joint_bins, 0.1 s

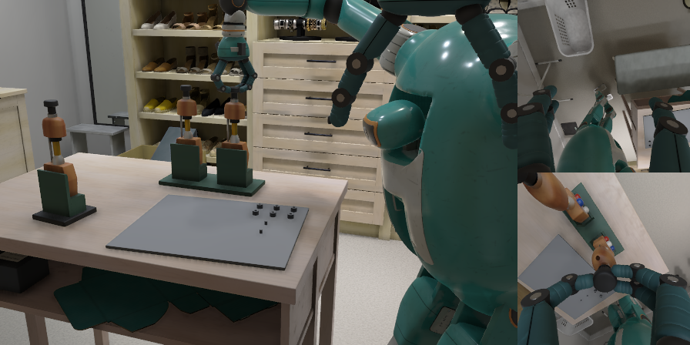R joints 110 100 -93 97 108 -90 167, 416 -463 269, 1 0 -100, -85 -53 -1, 20, tips 0 -19 129, 12 17 130, -12 18 130. L joints 107 113 -67 111 -62 112 -7, 301 437 381, -1 0 -100, 82 -58 -1, 126, tips 0 75 145, 12 -74 147, -12 -74 147. Torso joints 473. Base. Camera 485 837 466, -10 -95 -31, -99 10 0

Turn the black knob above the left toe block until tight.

128 128 128 128 128 128 126 10 128 125 130 128 131 129 128 132 130 128 128 128 128 128 128 128 255 128 128 128 128 128 128 128 128 128 128 128 128 128
